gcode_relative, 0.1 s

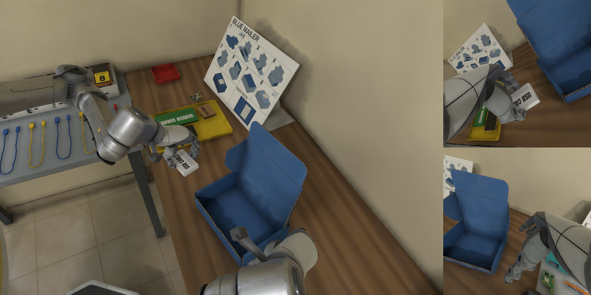R 600 -230 189, -1 42 -91, 100 0 -2, 74, tips 9 -10 133, 16 112 134, 7 47 80, -11 44 71. L 556 140 125, 2 3 -100, -99 -16 -2, 47, tips 13 -19 134, 25 -82 135, 7 -82 135, -11 -47 60. Base. Camera 372 -407 795, 34 59 -74, 86 -50 -1

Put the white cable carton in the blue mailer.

T1 G91 G1 X0.1 Y-0.3 Z-0.1
T2 G91 G1 X-1.8 Y-22.9 Z0.3 A0.0 B-0.1 C-0.8 S31.5
T2 M100 (thumb) -1.0 0.1 0.0
